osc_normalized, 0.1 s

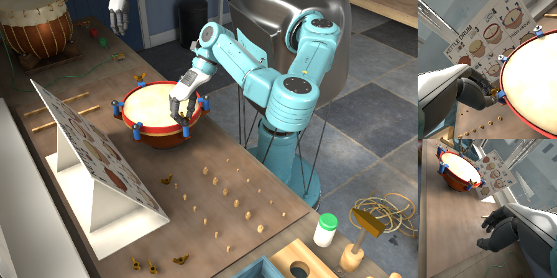R 502 -330 211, 0 0 -100, 62 78 0, 26, tips 15 26 125, 24 67 126, 6 67 125. L 470 194 175, 1 1 -100, -94 -34 -1, 9, tips 15 -34 124, 24 -57 125, 7 -59 125. Base. Camera 727 934 790, -30 -68 -67, -91 41 -1

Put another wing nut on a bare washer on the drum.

[0.000, 0.000, 0.000, 0.000, 0.000, 0.000, 0.45, 0.000, 0.000, 0.000, 0.000, 0.000, 0.000, 0.000, 0.000, 0.000, 0.000, -0.001, -0.011, 0.000, 0.000, 0.000, 1.00, 0.000, 0.000, 0.000, 0.000, 0.000, 0.000, 0.000, 0.000, 0.000, 0.000, 0.000, 0.000]
